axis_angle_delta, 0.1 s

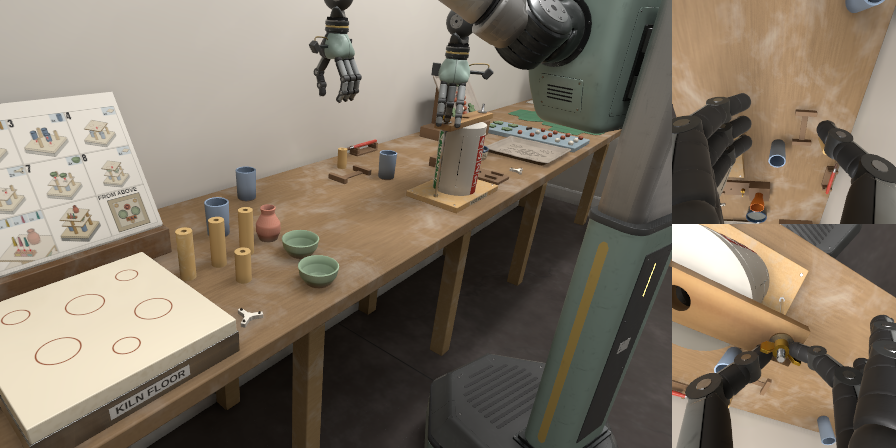R 377 102 255, 0 1 -100, -72 70 1, 15, tips 0 -20 143, 23 85 143, 0 12 146, -23 78 145. L 543 361 302, -1 1 -100, 97 24 -1, 64, tips 0 42 146, 23 -39 147, 0 -40 147, -23 -39 147. Base. Camera -524 1062 536, 74 -51 -44, -54 -84 5

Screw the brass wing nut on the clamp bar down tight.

right position: 0.0 -0.2 0.0; rotation: -0.31 -0.07 -0.95 0.9; gripper: 2.0; thumb: 0.0 -0.5 0.0; index: 0.0 0.2 -0.1; middle: 0.0 0.3 -0.1; ring: 0.0 0.5 -0.2
left position: 0.0 0.0 0.0; rotation: 1.00 -0.03 0.08 0.1; gripper: 6.4; thumb: 0.0 0.0 0.0; index: 0.0 -0.1 0.0; middle: 0.0 0.0 0.0; ring: 0.0 0.0 0.0
base: 0.0 0.0 0.0
